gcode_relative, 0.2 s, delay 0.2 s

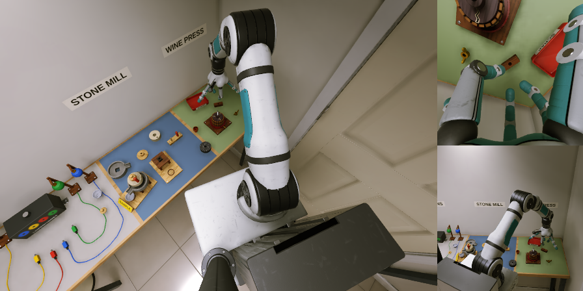R 660 -97 101, 0 0 -100, 99 -13 0, 38, tips 0 -27 147, 111 -36 131, 15 21 147, -16 22 147, -111 -36 131. Camera 3 163 850, 43 -17 -89, -37 -93 0

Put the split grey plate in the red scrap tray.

G91 G1 X-43.0 Y18.0 Z8.3 A0.1 B0.2 C6.1 S37.9
